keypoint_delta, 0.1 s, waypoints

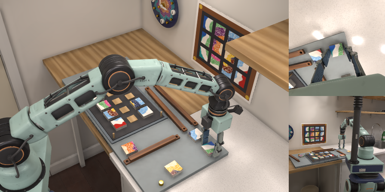R 246 957 819, 0 100 0, 50 0 -87, 56. Base. Camera 1000, 0 65 76, 100 0 0

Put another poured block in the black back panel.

R501499500505499489492499512
